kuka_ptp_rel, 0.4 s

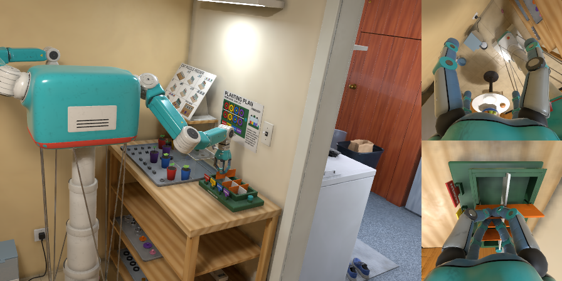R joints -52 20 62 97 53 -88 68, -138 -659 102, -2 -4 -100, -69 -72 5, 2, tips 0 -8 122, 8 0 122, 0 8 123, -8 0 122. L joints 92 34 -71 97 -83 92 -8, 415 51 365, 0 0 -100, 0 -100 0, 126, tips 0 73 123, 73 0 123, 0 -73 123, -73 0 123. Torso joints 667. Base. Camera -1573 418 872, 78 -54 -32, -53 -84 12

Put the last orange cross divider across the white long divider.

R: PTP_REL {A1 0.63, A2 -0.06, A3 -0.62, A4 -1.29, A5 -0.63, A6 1.05, A7 -0.50}
R: GRIP(0.0)
